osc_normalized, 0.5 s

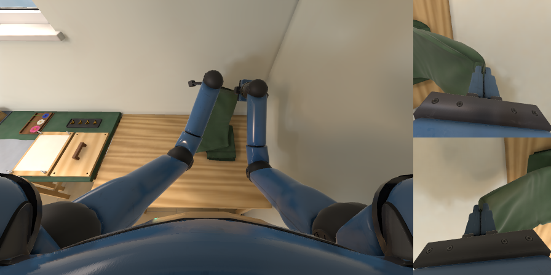R 718 -165 1240, 74 11 -66, -67 8 -74, 6. L 740 -16 1260, 74 3 -67, 67 -16 73, 6. Base. Head 0 57. Camera 101 0 1755, 54 0 -84, 0 -100 0

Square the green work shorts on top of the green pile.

[0.005, 0.004, 0.002, 0.008, 0.000, 0.001, 0.93, 0.005, 0.001, 0.001, 0.000, 0.000, 0.000, 0.92, 0.000, 0.000, 0.000, 0.000, 0.000]
